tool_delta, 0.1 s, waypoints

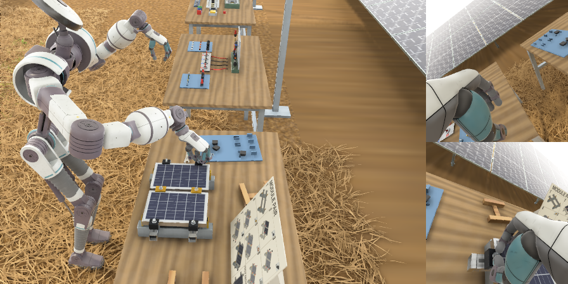R -40 1116 1467, 0 100 2, 89 1 -46, 0, tips 24 43 134, 27 71 136, 9 55 80. L -298 941 2272, 1 100 1, -100 1 3, 40, tips 21 -28 153, 33 -89 155, 9 -88 155. Base. Camera 1232, 1 56 83, 100 -2 0

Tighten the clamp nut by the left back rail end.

R503496500498500600501t503512495i502487493m500500499 L500499501500500500499t500500500i501499500 B500500500
